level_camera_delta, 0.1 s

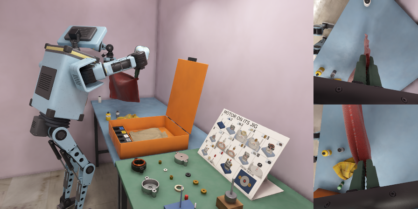R -158 296 1845, -18 97 18, 68 0 73, 5. L -432 293 2105, 0 100 1, 69 -1 72, 3. Base. Camera 642, 1 28 96, 100 -5 0

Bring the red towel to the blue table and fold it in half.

R500500500500500500495 L500500500500500500497 B500500500
